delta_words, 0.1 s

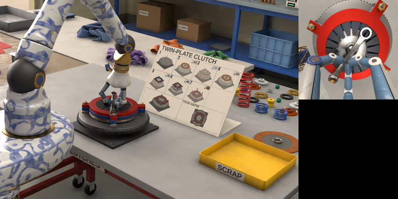R -91 707 1687, -12 99 12, 99 11 9, 8, tips 0 -19 133, 7 4 133, -7 4 133. Base. Camera 822, 2 37 93, 100 -6 0

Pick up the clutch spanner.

R right 2 up 1 near 5 tipaway 0 close 8t500504497i495497497m505497497 B500500500
